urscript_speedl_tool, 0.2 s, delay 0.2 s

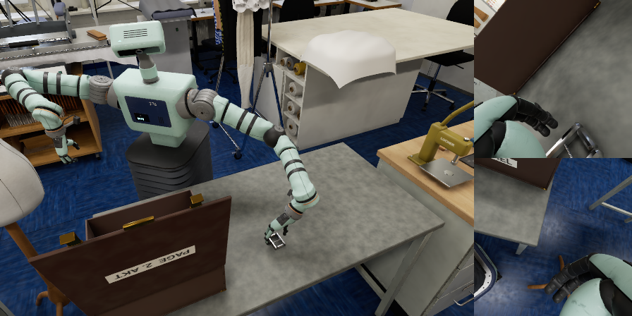R -642 693 952, 11 79 61, -14 62 -77, 34, tips 12 16 104, 18 63 105, 3 63 105. L 130 904 707, 0 100 -1, 89 0 46, 59, tips 13 -4 105, 18 -75 106, 3 -76 105. Base. Camera 935, -1 61 80, 100 2 0

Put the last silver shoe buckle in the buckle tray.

speedl(in_tool([0.000, 0.000, 0.000, 0.00, 0.00, 0.00]), a=5) # right
rq_move(147) # right
set_thumb([0.000, 0.000, 0.000]) # right
set_index([0.000, 0.000, 0.000]) # right
set_middle([0.000, 0.000, 0.000]) # right
speedl(in_tool([-0.004, 0.000, 0.024, 0.00, 0.00, 0.00]), a=5) # left
rq_move(67) # left
set_thumb([0.000, 0.000, 0.000]) # left
set_index([0.000, 0.000, 0.000]) # left
set_middle([0.000, 0.000, 0.000]) # left
set_base([0.000, 0.000, 0.00])
